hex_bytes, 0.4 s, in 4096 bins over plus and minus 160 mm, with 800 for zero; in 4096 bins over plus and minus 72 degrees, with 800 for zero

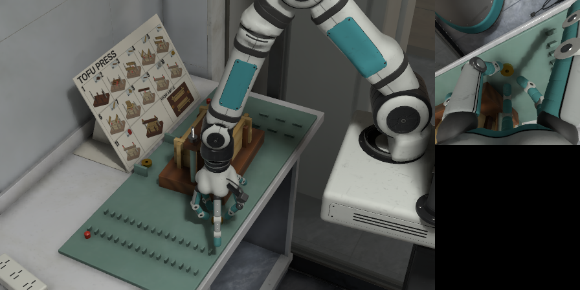R 2 1143 1212, 0 100 0, -95 0 30, 38, tips 0 -27 147, 113 -37 129, 16 22 147, -16 22 147, -113 -37 129. Base. Camera 1960, 0 61 79, 100 0 0

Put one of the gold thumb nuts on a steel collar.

7F57FB839800800800C1A800800800800800800800800800800800800800800800800800800
